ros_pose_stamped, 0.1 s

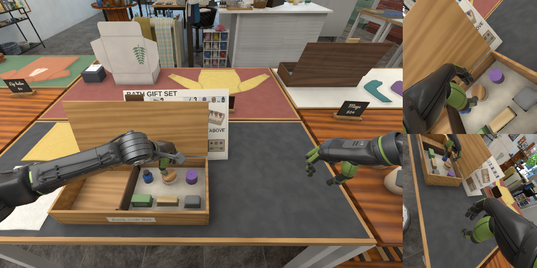R 382 -314 231, 1 1 -100, 71 70 1, 30, tips 15 24 124, 24 70 126, 6 69 125, -10 40 66, -21 39 59. L 492 108 125, 0 0 -100, -97 25 0, 37, tips 15 -21 124, 24 -73 126, 7 -73 125, -10 -40 66, -21 -39 60. Base. Head 0 43. Camera 106 -6 638, 73 0 -68, 0 -100 0
right_pose: {position: {x: 0.3815, y: -0.3140, z: 0.2312}, orientation: {x: 0.385, y: 0.923, z: 0.006, w: 0.002}}
right_gripper: {position: 0.0305}
right_thumb: {thumb_x: 0.0148, thumb_y: 0.0241, thumb_z: 0.1245}
right_index: {index_x: 0.0241, index_y: 0.0698, index_z: 0.1255}
right_middle: {middle_x: 0.0064, middle_y: 0.0694, middle_z: 0.1255}
right_ring: {ring_x: -0.0097, ring_y: 0.0400, ring_z: 0.0656}
right_little: {little_x: -0.0211, little_y: 0.0390, little_z: 0.0592}
left_pose: {position: {x: 0.4923, y: 0.1077, z: 0.1255}, orientation: {x: 0.612, y: -0.791, z: -0.002, w: 0.001}}
left_gripper: {position: 0.0372}
left_thumb: {thumb_x: 0.0150, thumb_y: -0.0210, thumb_z: 0.1239}
left_index: {index_x: 0.0240, index_y: -0.0733, index_z: 0.1256}
left_middle: {middle_x: 0.0066, middle_y: -0.0729, middle_z: 0.1254}
left_ring: {ring_x: -0.0099, ring_y: -0.0399, ring_z: 0.0656}
left_little: {little_x: -0.0211, little_y: -0.0388, little_z: 0.0598}
base: {forward: 0.0000, left: 0.0000, turn_left: 0.000}
head: {pan: 0.000, tilt: 0.750}

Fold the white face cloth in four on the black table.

right_pose: {position: {x: 0.3813, y: -0.3118, z: 0.2321}, orientation: {x: 0.385, y: 0.923, z: 0.005, w: 0.003}}
right_gripper: {position: 0.0307}
right_thumb: {thumb_x: 0.0148, thumb_y: 0.0235, thumb_z: 0.1248}
right_index: {index_x: 0.0241, index_y: 0.0697, index_z: 0.1256}
right_middle: {middle_x: 0.0064, middle_y: 0.0693, middle_z: 0.1255}
right_ring: {ring_x: -0.0097, ring_y: 0.0400, ring_z: 0.0657}
right_little: {little_x: -0.0209, little_y: 0.0395, little_z: 0.0586}
left_pose: {position: {x: 0.4920, y: 0.1098, z: 0.1253}, orientation: {x: 0.612, y: -0.791, z: -0.001, w: 0.002}}
left_gripper: {position: 0.0369}
left_thumb: {thumb_x: 0.0143, thumb_y: -0.0213, thumb_z: 0.1240}
left_middle: {middle_x: 0.0065, middle_y: -0.0730, middle_z: 0.1253}
left_ring: {ring_x: -0.0099, ring_y: -0.0400, ring_z: 0.0657}
left_little: {little_x: -0.0208, little_y: -0.0388, little_z: 0.0597}
base: {forward: -0.0010, left: 0.0181, turn_left: 0.000}
